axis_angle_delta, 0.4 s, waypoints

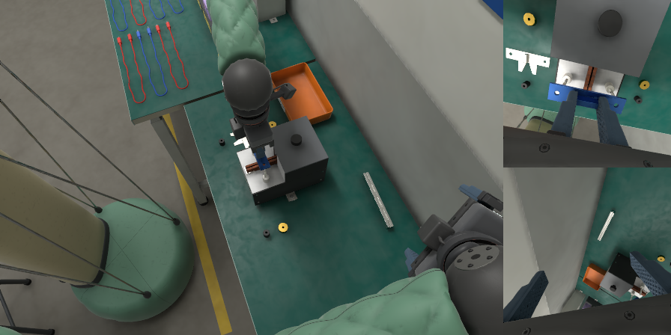R 898 -269 329, 22 56 -80, -61 -56 -56, 110. L 638 -7 162, 0 0 -100, 28 -96 0, 27. Base. Camera 666 -416 836, -6 47 -88, 99 -6 -10

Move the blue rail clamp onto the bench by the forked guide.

right position: 0.0 0.0 0.0
left position: -0.2 7.0 2.4; gripper: 0.0
base: 0.0 0.0 0.0
